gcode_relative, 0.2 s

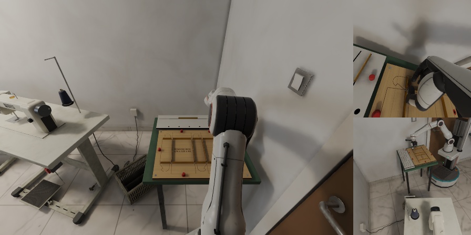R 507 -406 828, 9 9 -99, -68 -72 -12, 4, tips 24 49 156, 26 86 157, 9 62 105, -14 57 94, -30 56 84. Base. Head -23 36. Camera 22 121 1473, 75 -31 -59, -39 -92 0

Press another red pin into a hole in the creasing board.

G91 G1 X2.1 Y0.7 Z-1.0
M100 (thumb) 0.2 0.0 -1.2
